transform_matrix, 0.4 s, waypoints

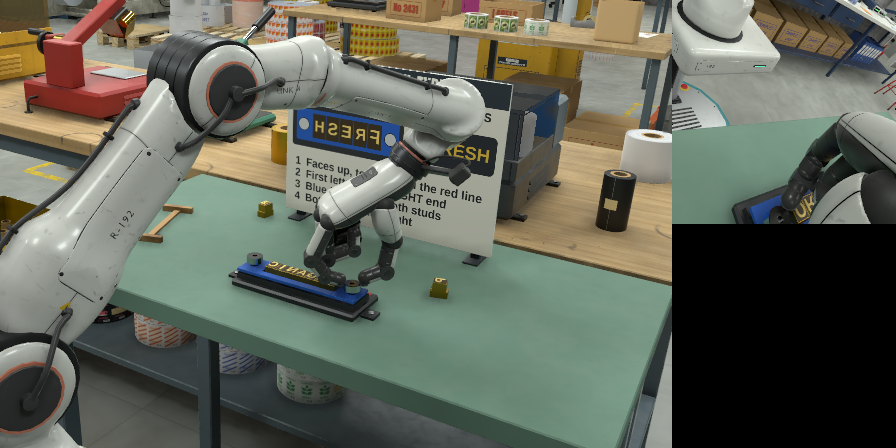R 542 -203 39, -1 0 -100, -50 87 0, 7, tips 25 46 154, 25 86 155, 9 64 89, -14 61 80, -31 59 72. Base. Camera -450 -521 553, 88 31 -37, 35 -94 4
matrix: -0.866 -0.500 -0.007 0.542 -0.500 0.866 0.000 -0.203 0.006 0.003 -1.000 0.039; gripper: 0.007; thumb: 0.025 0.046 0.154; index: 0.025 0.086 0.155; middle: 0.009 0.064 0.089; ring: -0.014 0.061 0.080; little: -0.031 0.059 0.072
base: 0.000 0.000 0.000

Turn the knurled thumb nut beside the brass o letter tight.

matrix: -0.751 -0.661 0.005 0.540 -0.661 0.751 0.011 -0.200 -0.011 0.005 -1.000 0.038; gripper: 0.012; thumb: 0.025 0.043 0.154; index: 0.026 0.089 0.156; middle: 0.009 0.065 0.089; ring: -0.014 0.060 0.080; little: -0.030 0.059 0.072
